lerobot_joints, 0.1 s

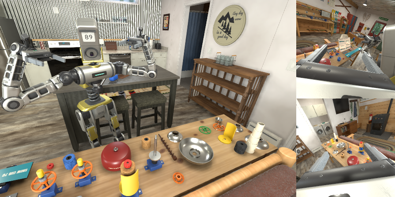R joints 21 73 68 134 -67 92 24, 248 -306 532, 88 42 -21, 44 -90 5, 110. L joints 77 37 -2 118 -71 83 19, 309 124 592, 26 -96 -13, -96 -27 8, 110. Torso joints 441. Base. Camera 1067 -486 685, -61 65 -45, 73 69 2
{"right_j1.pos": 21.4, "right_j2.pos": 73.2, "right_j3.pos": 68.5, "right_j4.pos": 134.2, "right_j5.pos": -67.0, "right_j6.pos": 92.4, "right_j7.pos": 24.3, "right_grip.pos": 100, "left_j1.pos": 77.4, "left_j2.pos": 36.8, "left_j3.pos": -1.6, "left_j4.pos": 118.2, "left_j5.pos": -70.7, "left_j6.pos": 82.5, "left_j7.pos": 18.6, "left_grip.pos": 100, "t1.pos": 440.8, "forward.pos": 0.0, "left.pos": 0.0, "turn_left.pos": 0.0}

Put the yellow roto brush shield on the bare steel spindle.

{"right_j1.pos": 21.2, "right_j2.pos": 73.2, "right_j3.pos": 68.0, "right_j4.pos": 134.2, "right_j5.pos": -67.4, "right_j6.pos": 92.0, "right_j7.pos": 24.0, "right_grip.pos": 100, "left_j1.pos": 77.3, "left_j2.pos": 36.7, "left_j3.pos": -1.8, "left_j4.pos": 117.9, "left_j5.pos": -70.9, "left_j6.pos": 82.6, "left_j7.pos": 18.2, "left_grip.pos": 100, "t1.pos": 440.8, "forward.pos": 20.4, "left.pos": 0.0, "turn_left.pos": -1.0}
